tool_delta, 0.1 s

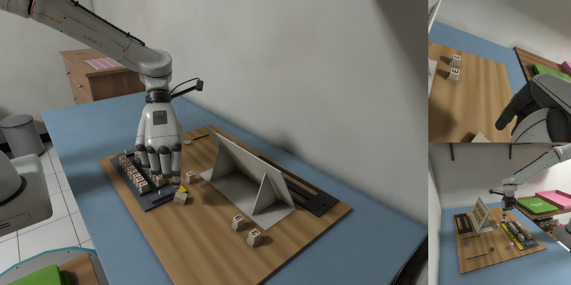R -101 417 556, 6 100 1, 13 0 -99, 26, tips 21 33 177, 22 100 178, 9 62 105, -14 57 94, -30 56 85. Base. Camera 511, 0 49 87, 100 0 0

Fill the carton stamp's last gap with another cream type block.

R498503510500494514500t500500500i499501500m500500500r500500499l500500500 B500500500
